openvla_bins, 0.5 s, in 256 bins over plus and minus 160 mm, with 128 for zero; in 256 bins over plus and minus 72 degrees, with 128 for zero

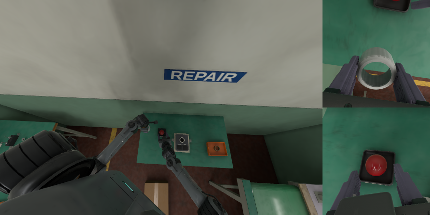R 13 240 929, -17 -35 92, 97 -21 9, 60. L -125 172 909, 0 41 91, -7 91 -40, 58. Base. Camera 1004, 0 -40 -91

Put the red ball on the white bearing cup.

123 115 151 128 128 128 162 128 128 128 128 128 128 132 128 128 128
